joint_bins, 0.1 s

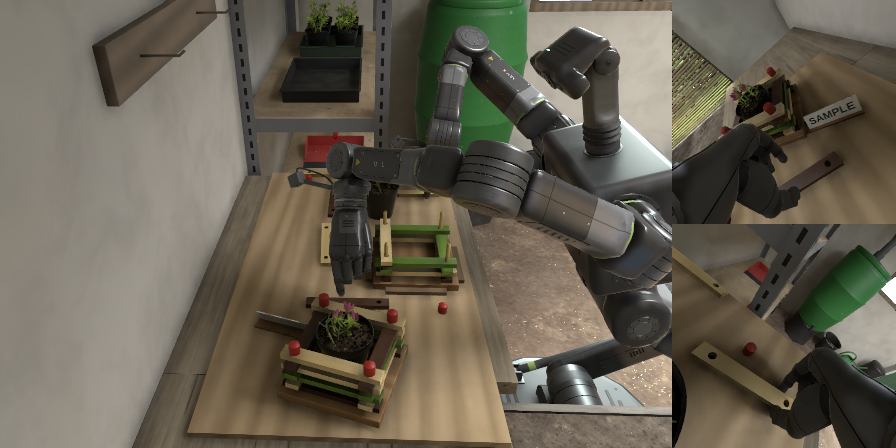R joints 146 42 -126 132 -79 103 -11, 384 -266 27, 0 0 -100, -2 -100 0, 10, tips 15 28 124, 15 62 126, 7 45 63, -10 43 56, -22 41 51. L joints 138 12 -126 77 104 -102 139, 591 170 72, 0 0 -100, -2 -100 0, 21, tips 15 -22 124, 15 -72 126, 6 -43 74, -10 -40 66, -22 -39 60. Torso joints 120. Base. Camera 564 981 709, 4 -85 -53, -100 -3 -2

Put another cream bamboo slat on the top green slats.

128 128 128 128 128 128 128 29 128 128 128 128 128 128 128 128 128 128 128 128 128 128 128 128 128 128 128 128 128 128 57 128 128 128 128 128 128 128 128 128 128 128 128 128 128 128 128 128 128 128
